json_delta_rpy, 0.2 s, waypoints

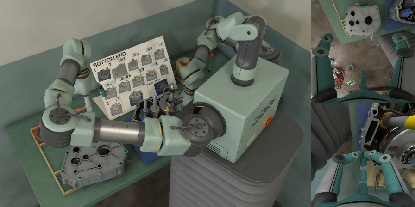R 288 -136 153, 0 0 -100, 70 -72 0, 5, tips 0 -11 146, 9 5 145, -8 5 145. L 465 260 402, 0 0 -100, 0 -100 0, 142, tips 0 82 147, 71 -41 147, -71 -41 147. Base. Camera -295 785 1295, 46 -54 -70, -76 -65 0

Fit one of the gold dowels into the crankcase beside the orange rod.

{"right": {"position": {"x": 2.9, "y": 0.3, "z": 4.0}, "grip": 0.13, "thumb": {"thumb_x": 0.0, "thumb_y": -5.7, "thumb_z": 0.6}, "index": {"index_x": 5.5, "index_y": 3.0, "index_z": 1.0}, "middle": {"middle_x": -5.9, "middle_y": 3.5, "middle_z": 1.5}}, "left": {"position": {"x": 0.2, "y": 0.0, "z": -0.2}}, "base": {"forward": 0.2, "left": 0.1, "turn_left": 0.0}}
